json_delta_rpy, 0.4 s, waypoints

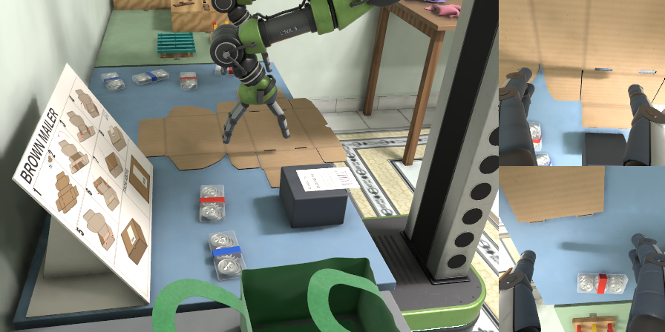R 518 -306 857, 0 0 -100, 100 0 0, 126, tips 0 -75 146, 12 74 147, -12 74 147. L 552 132 857, 0 0 -100, -100 0 0, 126, tips 0 75 145, 12 -74 147, -12 -74 147. Base. Camera 722 1138 1416, -13 -83 -54, -99 14 2

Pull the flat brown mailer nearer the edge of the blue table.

{"right": {"position": {"x": 6.6, "y": 8.5, "z": -2.3}, "rotation": {"roll": -1.0, "pitch": -1.7, "yaw": 7.0}, "thumb": {"thumb_x": 0.0, "thumb_y": 4.0, "thumb_z": 0.0}, "index": {"index_x": 0.0, "index_y": -4.0, "index_z": 0.0}, "middle": {"middle_x": 0.0, "middle_y": -4.0, "middle_z": 0.0}}, "left": {"position": {"x": -0.5, "y": 4.5, "z": 1.3}, "rotation": {"roll": -0.1, "pitch": -1.7, "yaw": -6.5}}}
